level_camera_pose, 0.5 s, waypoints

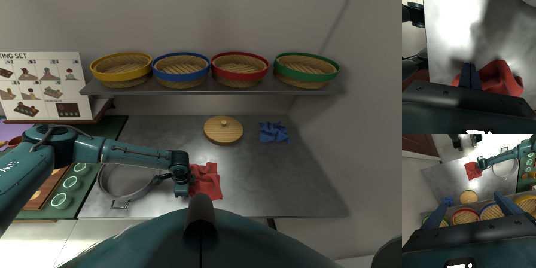R 53 -53 303, 0 100 0, -100 0 0, 110. L -65 598 255, 1 100 0, 0 0 100, 2. Base. Head 0 46. Camera 611, 0 72 70, 100 0 0
R513487326500600500400500500110 L484649314501600500500500600002 B500500500 E500500

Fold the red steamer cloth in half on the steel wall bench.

R517493326497600501401497490106 L484644314500600500500500600001 E501500
